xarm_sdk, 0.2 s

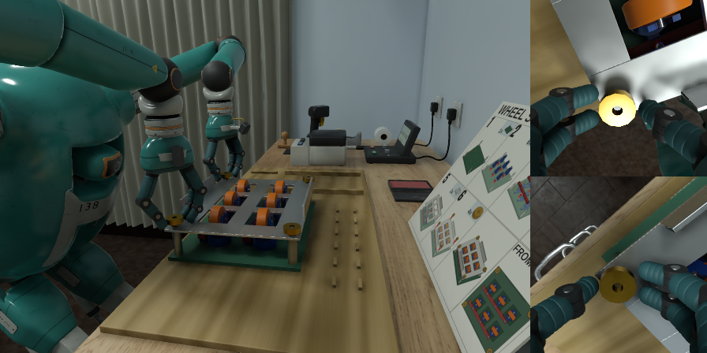R 394 -136 845, -1 0 -100, 60 80 0, 32, tips 0 -25 145, 12 24 146, -12 24 147. L 392 143 846, 1 0 -100, -41 -91 0, 32, tips 0 25 145, 12 -24 147, -12 -24 146. Base. Camera 680 -649 1083, -22 93 -29, 98 22 -4
right.set_servo_cartesian([393.6, -136.2, 845.2, -179.9, -0.5, 143.0])
right.set_gripper_position(216)
right.move_thumb(0.0, -25.1, 145.1)
right.move_index(11.5, 24.0, 146.3)
right.move_middle(-11.5, 24.1, 146.5)
left.set_servo_cartesian([392.0, 142.8, 845.7, 180.0, -0.4, -24.4])
left.set_gripper_position(217)
left.move_thumb(0.0, 25.1, 144.9)
left.move_index(11.5, -24.3, 146.5)
left.move_middle(-11.5, -24.0, 146.3)
base.move(0.0, 0.0, 0.0)

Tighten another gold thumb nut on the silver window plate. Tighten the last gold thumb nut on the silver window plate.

right.set_servo_cartesian([394.1, -136.4, 845.4, -180.0, -0.4, 172.8])
right.set_gripper_position(217)
right.move_thumb(0.0, -25.3, 145.1)
right.move_index(11.5, 23.4, 146.2)
right.move_middle(-11.5, 24.0, 146.5)
left.set_servo_cartesian([392.1, 142.2, 845.6, 179.5, -0.8, 5.3])
left.set_gripper_position(221)
left.move_thumb(0.0, 25.3, 144.9)
left.move_index(11.5, -24.0, 146.4)
left.move_middle(-11.5, -23.8, 146.2)
base.move(0.1, 0.0, 0.0)
